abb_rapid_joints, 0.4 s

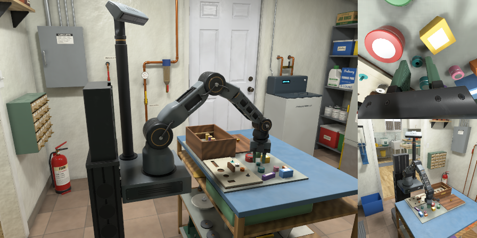R joints -1 44 90 0 46 121, 572 12 41, 1 0 -100, 87 -49 0, 32. Torso joints 470. Base. Camera -107 -965 561, 25 93 -26, 96 -26 -1
MoveAbsJ [-1.3,43.7,89.9,0.1,46.1,120.7], vmax, fine, tool0;
g_MoveTo 31.7;
Set_torso [469.8];
Set_base [0.0,0.0,0.0];

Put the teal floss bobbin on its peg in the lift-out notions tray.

MoveAbsJ [-1.3,45.6,89.4,0.1,45.2,120.6], vmax, fine, tool0;
